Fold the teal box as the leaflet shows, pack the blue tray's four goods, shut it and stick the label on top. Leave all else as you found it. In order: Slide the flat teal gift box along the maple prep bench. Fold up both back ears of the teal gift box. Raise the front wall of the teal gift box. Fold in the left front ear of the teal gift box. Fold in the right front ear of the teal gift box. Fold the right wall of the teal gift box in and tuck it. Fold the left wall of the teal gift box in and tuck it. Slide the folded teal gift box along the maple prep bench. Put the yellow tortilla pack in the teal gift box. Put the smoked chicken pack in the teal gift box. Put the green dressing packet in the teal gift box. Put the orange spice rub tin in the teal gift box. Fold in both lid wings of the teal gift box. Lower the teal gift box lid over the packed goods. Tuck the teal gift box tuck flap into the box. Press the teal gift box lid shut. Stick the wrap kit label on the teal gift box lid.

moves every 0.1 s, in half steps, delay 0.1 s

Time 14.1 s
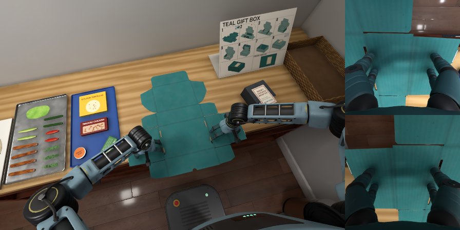C565 R558699319500600501403500476107t518438631i519562631m481562631r481438631e620605295 L464699296500600501403500477107t519562631i519439631m481439631r481562631e417617241

hold
Rr500503500 Lt500498501m500502501
L502506494
Ri500497501
R504502494t501512500i500487500m500487500r500513500 L502502494t500487500i500513500m500513500r500487500
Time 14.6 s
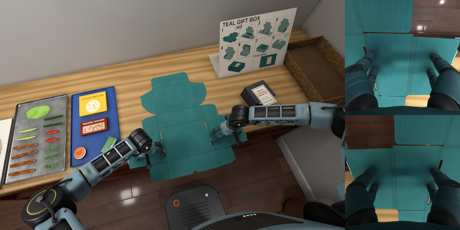C565 R558699318500600501403500476107t518439631i519562631m481561631r481439631e620605295 L464699295500600501403500476106t519561631i519439631m481439631r481561631e417617241

R502492494 L502492494t500488500m500512500
R502482498t500512500m500487500r500513500 L500482498t500488500i500513500m500512500r500487500
R500472504500500502500t500512500i500488500m500488500r500513500 L498472504500500498500t500488500i500512500m500512500r500488500
R499466512498500506500t500512500i500488500m500487500r500513500 L495466512502500494500t500488500i500512500m500512500r500487500
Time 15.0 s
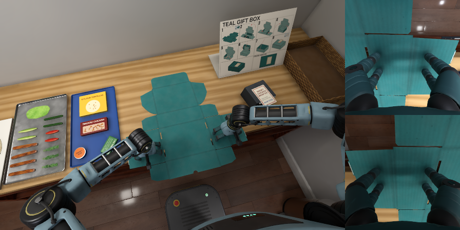C565 R559697318500600500403500476081t519452631i519549631m481548631r481453631e621604295 L464697295500600500403500476080t519548631i519452631m481451631r481548631e416616241

R497466522498500510500t500512500i500488500m500487500r500513500 L491466522504500490500t500488500i500512500m500512500r500487500
R498474534497500514500t500512500i500488500m500488500r500512500 L488474533503500486500t500488500i500512500m500512500r500488500
R496484544495502518500t500512500i500488500m500488500r500512500 L486484543503500482500t500488500i500512500m500512500r500488500
R494492550495502522500t500512500i500488500m500488500r500512500 L482490549505500480500t500488500i500512500m500512500r500488500
